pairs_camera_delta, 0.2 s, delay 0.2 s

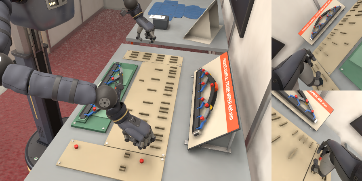R 9 184 811, -3 81 59, 98 14 -15, 10, tips 18 29 107, 18 65 108, 7 44 74, -10 40 66, -21 39 59. L 53 -261 1288, -1 81 58, -86 -31 41, 25, tips 16 -20 106, 16 -75 108, 7 -44 74, -10 -40 65, -21 -39 59. Camera 658, 2 -81 -58

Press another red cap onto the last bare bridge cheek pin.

R: position x=+11 y=+42 z=-29 rotation rx=-0.5 ry=+0.0 rz=-0.6 grip=-1 thumb thumb_x=+0 thumb_y=+0 thumb_z=+0 index index_x=+0 index_y=+0 index_z=+0 middle middle_x=+0 middle_y=+0 middle_z=+0 ring ring_x=+0 ring_y=+0 ring_z=+0 little little_x=+0 little_y=+0 little_z=+0 | L: position x=+0 y=+0 z=+0 grip=+1 thumb thumb_x=+1 thumb_y=+0 thumb_z=+0 index index_x=+1 index_y=+1 index_z=+0 middle middle_x=+0 middle_y=+0 middle_z=+0 ring ring_x=+0 ring_y=-1 ring_z=+0 little little_x=+0 little_y=+0 little_z=+0
